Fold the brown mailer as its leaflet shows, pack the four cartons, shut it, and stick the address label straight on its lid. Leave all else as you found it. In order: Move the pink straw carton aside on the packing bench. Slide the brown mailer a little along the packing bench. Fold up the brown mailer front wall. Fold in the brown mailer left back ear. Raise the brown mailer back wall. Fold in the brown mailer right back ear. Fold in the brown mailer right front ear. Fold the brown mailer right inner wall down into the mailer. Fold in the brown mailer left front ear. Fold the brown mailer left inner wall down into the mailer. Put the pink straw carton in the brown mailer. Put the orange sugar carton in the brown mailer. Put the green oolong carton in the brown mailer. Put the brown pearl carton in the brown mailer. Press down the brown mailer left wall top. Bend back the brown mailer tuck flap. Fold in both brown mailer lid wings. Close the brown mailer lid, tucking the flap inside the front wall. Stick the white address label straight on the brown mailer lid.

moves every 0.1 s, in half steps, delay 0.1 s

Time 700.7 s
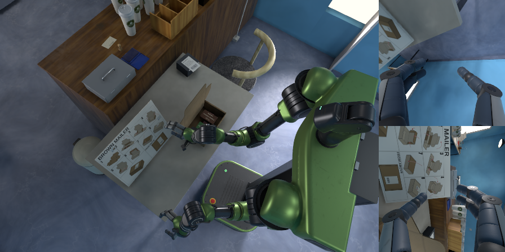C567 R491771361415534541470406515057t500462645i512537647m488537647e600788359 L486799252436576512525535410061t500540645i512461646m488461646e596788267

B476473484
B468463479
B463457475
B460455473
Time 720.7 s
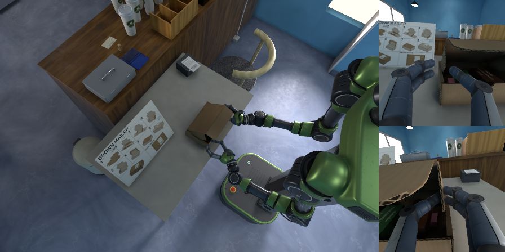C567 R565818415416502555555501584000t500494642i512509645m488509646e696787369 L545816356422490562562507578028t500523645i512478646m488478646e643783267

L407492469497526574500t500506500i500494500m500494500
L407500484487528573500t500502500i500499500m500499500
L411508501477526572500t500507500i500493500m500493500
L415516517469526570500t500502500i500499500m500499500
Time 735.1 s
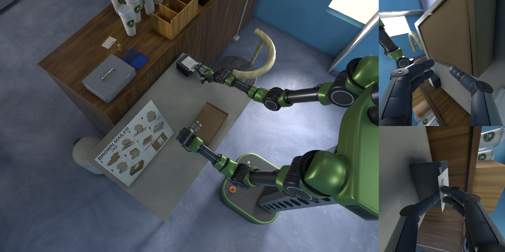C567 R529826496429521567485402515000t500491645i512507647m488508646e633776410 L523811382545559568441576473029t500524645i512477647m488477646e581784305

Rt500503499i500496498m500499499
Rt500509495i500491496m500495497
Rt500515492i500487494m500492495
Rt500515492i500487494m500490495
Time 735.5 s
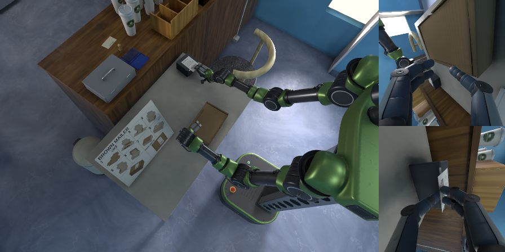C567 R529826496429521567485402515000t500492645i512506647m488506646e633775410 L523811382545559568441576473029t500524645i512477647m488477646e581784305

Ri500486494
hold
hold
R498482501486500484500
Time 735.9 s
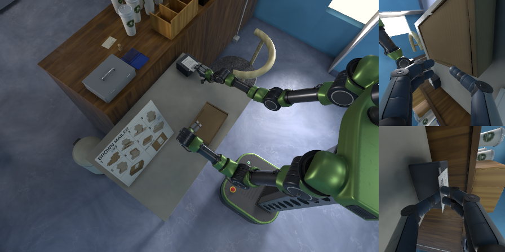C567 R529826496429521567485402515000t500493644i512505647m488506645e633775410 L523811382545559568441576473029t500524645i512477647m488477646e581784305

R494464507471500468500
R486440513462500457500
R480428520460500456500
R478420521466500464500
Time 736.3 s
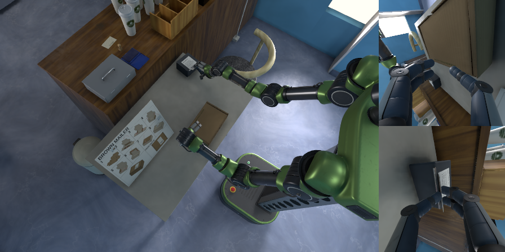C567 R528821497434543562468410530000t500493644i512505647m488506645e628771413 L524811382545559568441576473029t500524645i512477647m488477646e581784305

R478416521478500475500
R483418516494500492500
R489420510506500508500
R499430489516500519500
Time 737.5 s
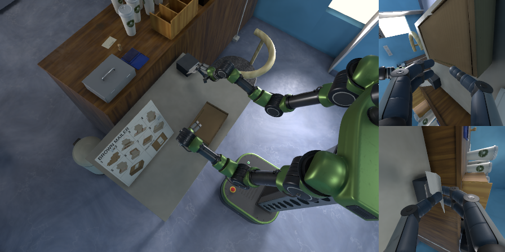C567 R531799471431541559469409527000t500493644i512505647m488506646e635779402 L523811382545559568441576473029t500524645i512477647m488477646e581784305

R533506368503494503500
R534506366503494503500
R534506366503492505500t500512495i500486493
R534504366501492504500
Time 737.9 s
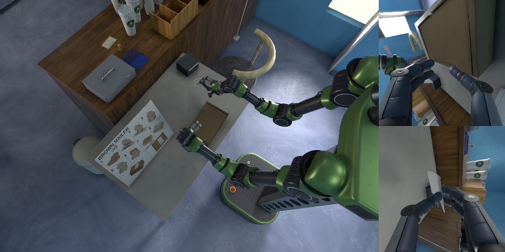C567 R536800448428539557469408524000t500493644i512505647m488506646e646786390 L523811382545559568441576473029t500524645i512477647m488477646e581784305

R533506368501492504500
R531506368501492502500
R531506368503492503500
R533504368503492503500
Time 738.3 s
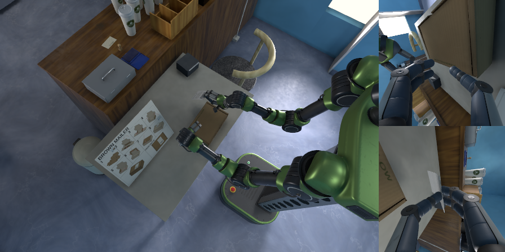C567 R541801425425537554470407522000t500493644i512505647m488506646e658789382 L523811382545559568441576473029t500524645i512477647m488477646e581784305

R533506368
R534506366501494502500
R532506374501492502500
R523504413
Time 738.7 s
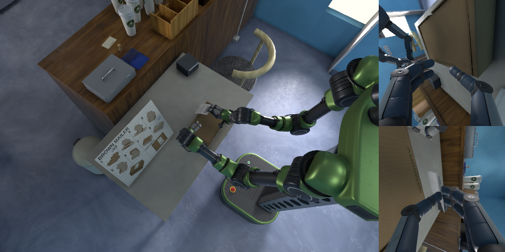C567 R546802402422535552471406519000t500493644i512505647m488506646e667790378 L523811382545559568441576473029t500524645i512477647m488477646e581784305

R512500456
hold
R502500499499500502500
hold
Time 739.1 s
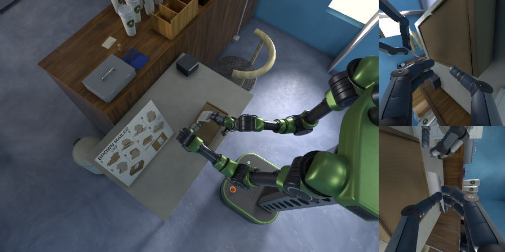C567 R548803394421535550471406518000t500493644i512505647m488506646e670790378 L523811382545559568441576473029t500524645i512477647m488477646e581784305

hold
R502516499500500500500
R505534497499502498500
R512546493496502493500
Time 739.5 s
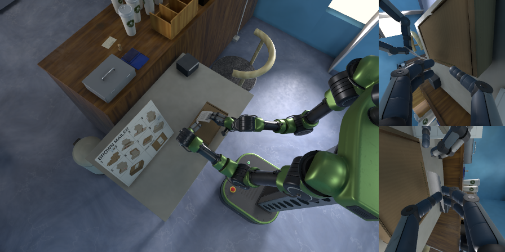C567 R548804394421534551471406519000t500493644i512505647m488506646e670790378 L523811382545559568441576473029t500524645i512477647m488477646e581784305

R520546487491500487500
R525544484488500482500
R525544484487500478500 L505498503
R523546485482500473500 L520502524
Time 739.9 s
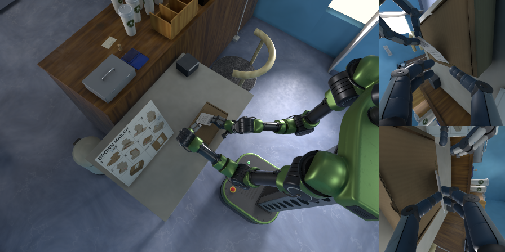C567 R552813392424543549464410523000t500493644i512505647m488506646e671791378 L523811382545559568441576473029t500524645i512477647m488477646e581784305

R518544488481500470500 L535504549
R512530493485500477500 L548506567
L551506574
R504504499 L553504574
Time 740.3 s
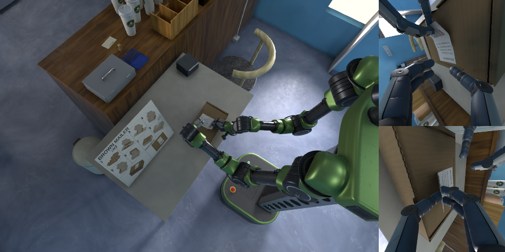C567 R554820390432558545451418532000t500493644i512505647m488506646e668790378 L529812390545559568441576472029t500524645i512477647m488477646e583784307

L552506570
L539510554
L526520534
L515526514
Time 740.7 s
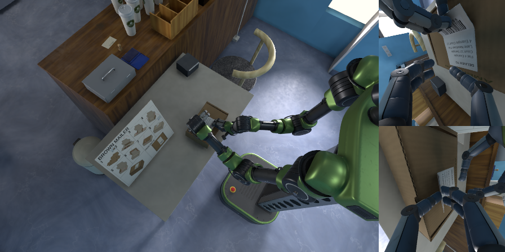C567 R555820390432559544451419532000t500493644i512505647m488506646e668790378 L537814401545559568441576472029t500524645i512477647m488477646e585784311

L508532502
L503532497
L502532494
L501520496
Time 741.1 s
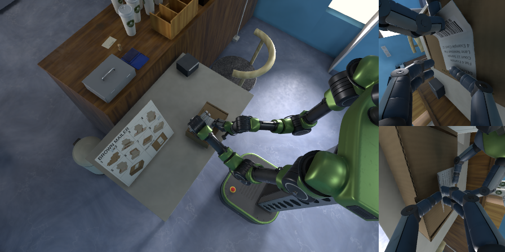C567 R554820390432559544451419532000t500493644i512505647m488506646e668790378 L538819402545559568441576473027t500522645i512477647m488477646e586784310

L505516497t500504501
L507510498498500499500t500508502
Lt500510503
L506508500t500512504
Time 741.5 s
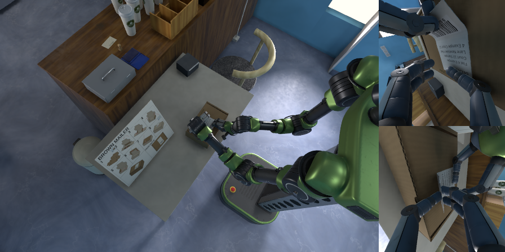C567 R555820390432559544451419532000t500493644i512505647m488506646e668790378 L537820402544559568441576473022t500517643i512477647m488477646e586784310

Rt500509496i500489495m500492497 Lt500514504
R500496500498500499500t500503499i500496499m500497499 Lt500515504
R498494501499500498500t500499500i500501500m500501500 Lt500516504
R495492503499500498500t500498500i500502500m500502500 Lt500517504
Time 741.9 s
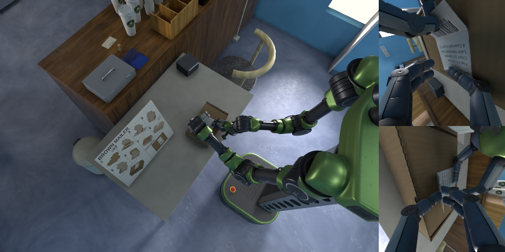C567 R555820390432559544451419532000t500493645i512505647m488507646e668790378 L537820402544559568441576472023t500517643i512477647m488477646e586784310

R495492503499500498500t500497500i500504500m500504500 Lt500519504
R495492503499500498500t500496500i500505500m500505500 Lt500520504
R495492503495500495500t500495500i500506500m500504500 Lt500521504
R497494503488500482500t500487500i500512499m500510500 Lt500522504
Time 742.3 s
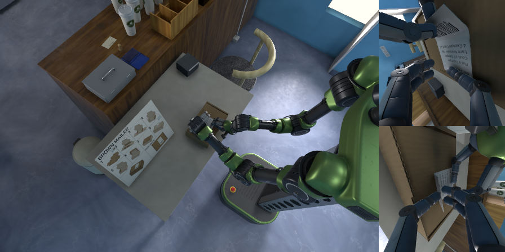C567 R554819390433561543449420533003t500489645i512509647m488511646e666790378 L538820402544559568441576472024t500518644i512477647m488477646e586784310

R499496502481500470500t500487500i500510500 Lt500523504
R502500499475500469500t500487500 Lt500523504
R508502494474500474500i500503500 Lt500524504
R515502490475500485500m500501501 Lt500525504
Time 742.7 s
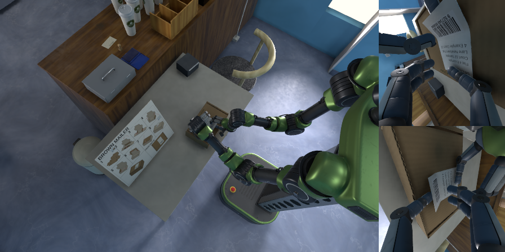C567 R554819391443574536438433541027t500475645i512519647m488519646e658789378 L538820402544559568441576472025t500519644i512477647m488477646e586784310

R523500483481500493500 Lt500526504
R530500481486502498500t500499500 Lt500527504
R532498480488502499500t500499500 Lt500529504
R524498486t500499500
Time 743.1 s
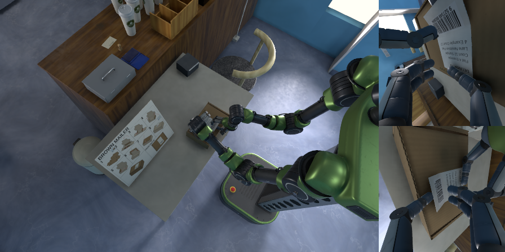C567 R556820389446579528436440548027t500475645i512519646m488520647e657789379 L538820402544559568441576472025t500519644i512477647m488477646e586784310

Rt500499500 L500514500t500530504
Rt500504500 Lt500530503
Lt500530503
Rt500504500 Lt500531502
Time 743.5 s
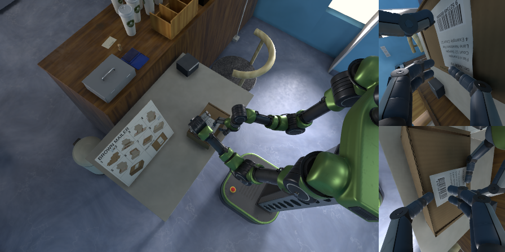C567 R559820387447581526436442550026t500476645i512519646m488520647e659789379 L538819402544559568441576472027t500521645i512477647m488477646e586784310

hold
Lt500532502
R498502501 Lt500532502
Lt500533502
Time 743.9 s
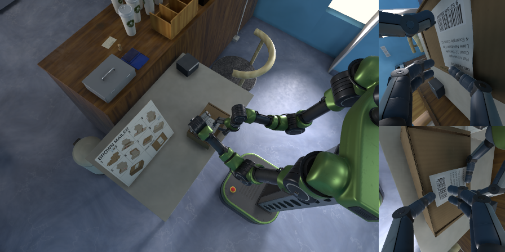C567 R559820387447581526436442550023t500479645i512519646m488520647e659789379 L538819402544559568441576473027t500522645i512477647m488477646e586784310

R495502503
hold
R498502501 Lt500534501
hold
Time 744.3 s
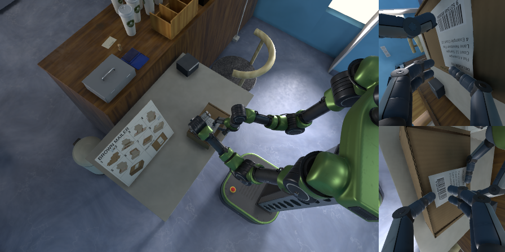C567 R558820387447581526436442550023t500479645i512519646m488520647e659789379 L538819402544559568441576473028t500522645i512477647m488477646e586784310

hold
R527482509509502506500t500493500i500507500m500507500
R555462519517502513500t500496500i500505500m500504500 L501520498
R573450530523498516500t500489500i500512500m500512500 L508520492t500534502
R572448542523492516500t500497500i500503500m500503500 L518518486
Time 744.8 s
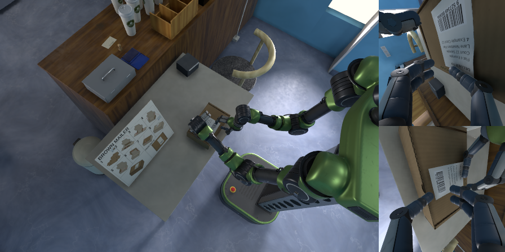C567 R564816389443576531439436547032t500475645i512524647m488524647e664790379 L538819402544559568441576473028t500523645i512477647m488477646e586784310

R561452558518484511500t500490500i500510500m500510500 L526520480
R551456572514476510500t500490500i500510500m500510499 L531522475497502497500
R547460581513472514500t500491500i500509500 L539524471
R546462583513470520500 L541524472t500529501
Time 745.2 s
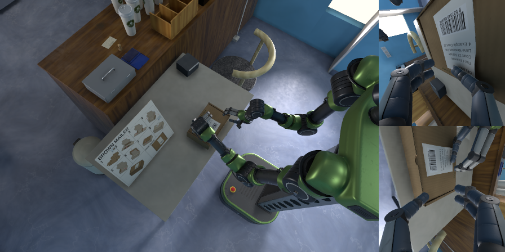C567 R574808400434569531440427534053t500464646i512535647m488535647e677790378 L541818400543559568439575474033t500527646i512477647m488477646e589785308

R546462583512468524500m500502500 L543526470498502493500t500528501
R546460583512468526500 L543524472t500527501
R546460585511468528500 L543526472496502493500t500526501
R543464580512470526500 L540524475t500525501
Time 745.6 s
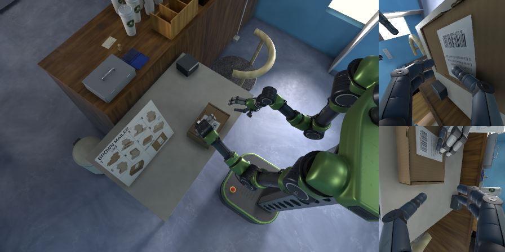C567 R582801414420557521446418518059t500461645i512538647m488538646e687789373 L546818396543559568439575474034t500528646i512477647m488477646e593787304

R531474556509480519500 L530524481495502495500t500524501
R515486529 Lt500523501
L515524491t500522501
Lt500521501
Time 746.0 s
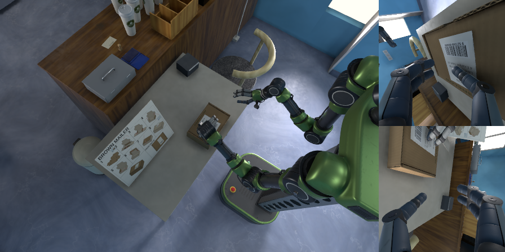C567 R586796423413547514454412508059t500461645i512538647m488538646e688789366 L549818395544559568438574475034t500528646i512477647m488477646e596788302

Lt500520502
Lt500520502
Lt500519502
R502500499
R503498497 Lt500518502
Lt500517502
hold
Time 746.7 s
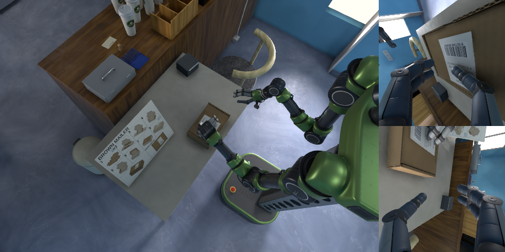C567 R586796423413547515454412508059t500461645i512538647m488538646e688789366 L549818394544559568438574474033t500527646i512477647m488477646e596788302

Lt500516502
hold
Lt500515502
L520520489
L532520482t500515503
L542518474t500515503
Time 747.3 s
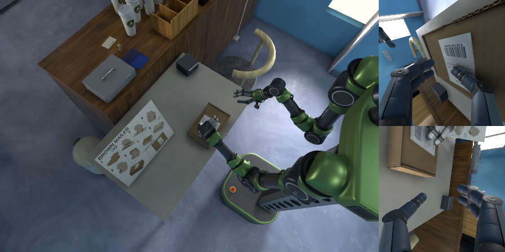C567 R586796422413547515454412508059t500461645i512538647m488538646e688788366 L549819394544560567438574474031t500526646i512477647m488477646e596788302

L546516469
L548516469
L546514469t500515502
L536514464498502493500
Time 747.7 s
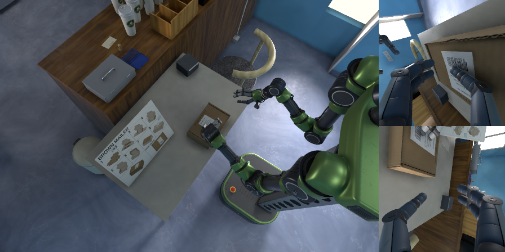C567 R586796422413547515454412508059t500461645i512538647m488538646e688789366 L555819390544559567439575474031t500525646i512477647m488477646e601789297

L516514457
L489514462
L467512477
L451512497
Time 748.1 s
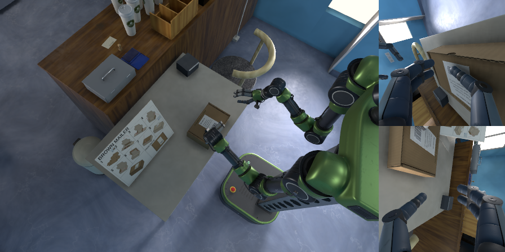C567 R587796423413547515454412508059t500461645i512538647m488538646e688789366 L558819385546559567440576475030t500524646i512477647m488477646e604790294

L440510517t500516502
L435510532
L435510541t500517502
L439510544t500518502
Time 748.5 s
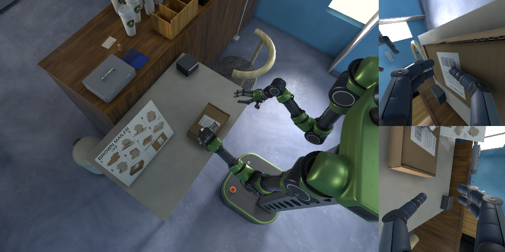C567 R587796422413547515454412508059t500461645i512538647m488538646e688788366 L550819386546559566441576474028t500522645i512477647m488477646e598789298

L443510545t500519502
L462510548
L490510553t500521503
L518512557t500521503
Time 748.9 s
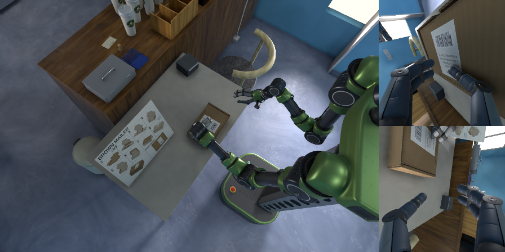C567 R587796422413547515454412508059t500461645i512538647m488538646e688788366 L540819394547559566441576474027t500521644i512477647m488477646e589786306

L536512559t500521503
L550514546t500521503
L559514520
L567516491
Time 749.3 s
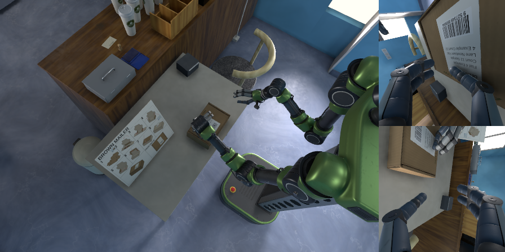C567 R586796422413547515454412508059t500461645i512538647m488538646e688788366 L543819403545559566440576474030t500524645i512477647m488477646e588785310

L570518469t500518503
L573518459
L573518453t500517503
L571514453t500516503
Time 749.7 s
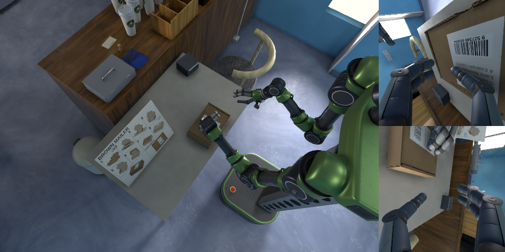C567 R586796423413547515454412508059t500461645i512538647m488538646e688788366 L553819401545559567439575474032t500526645i512477647m488477646e595788305

L564512453
L549498457t500513502i500499500m500499500
L527478462t500512502
L501460459501498496500t500520500i500491500m500491500
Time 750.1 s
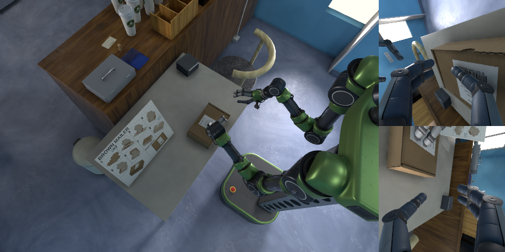C567 R586796422413547515454412508059t500461645i512538647m488538646e688789366 L563818393545559567439575474034t500528647i512477647m488477646e603790296

L475450446503496497500t500524498i500485500m500485500
L457450427505494497500t500509498
L448454409507492496500t500496499
L440456399508490494500t500489499
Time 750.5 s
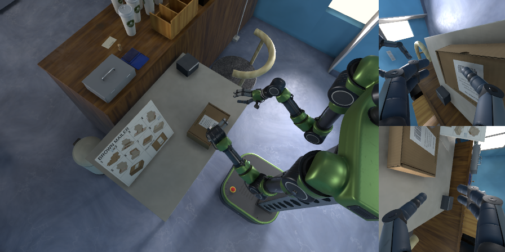C567 R586796423413547514454412508059t500461645i512538647m488538646e688789366 L560811385545558568441577474068t500550646i512465647m488466647e605790293

L437456396508488494500
L435458396507488496500
L435458396509488496500
L435460394509488496500
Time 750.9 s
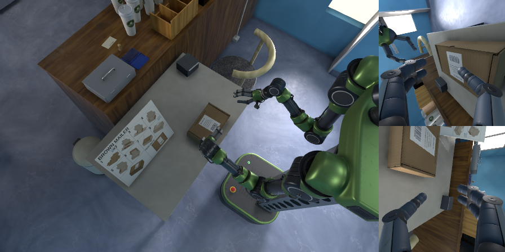C567 R586796422413547515454412508059t500461645i512538647m488538646e688788366 L549804367542553574446580474061t500540645i512462647m488462646e605790290

L437458394508488494500
L448466414505490495500
L470478449
L489492478
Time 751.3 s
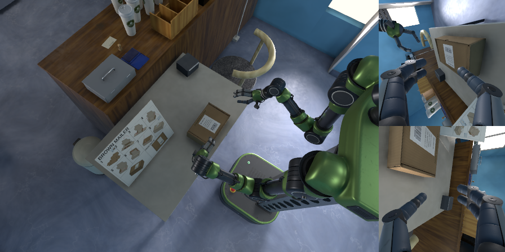C567 R586796422413547515454412508059t500461645i512538647m488538646e688788366 L538796350538548579450583474060t500540645i512462647m488462646e602790290

hold
hold
hold
hold
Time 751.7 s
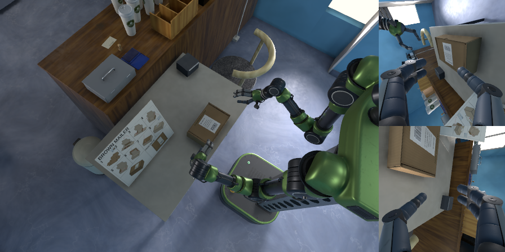C567 R586796422413547515454412508059t500461645i512538647m488538646e688788366 L536796347537547580451583474060t500540645i512462647m488462646e601790289

hold
hold
hold
hold
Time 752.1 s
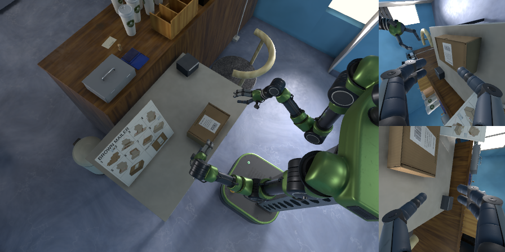C567 R586796422413547515454412508059t500461645i512538647m488538646e688788366 L536796347537547580451583474060t500540645i512462647m488462646e601790289

hold
hold
hold
hold
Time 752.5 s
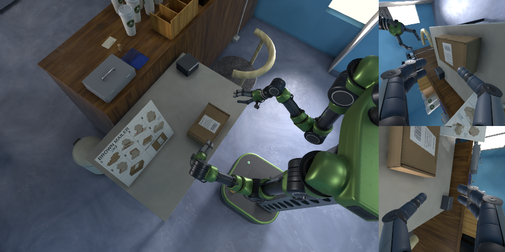C567 R586796422413547515454412508059t500461645i512538647m488538646e688788366 L536796347537547580451583474060t500540645i512462647m488462646e601790289

done
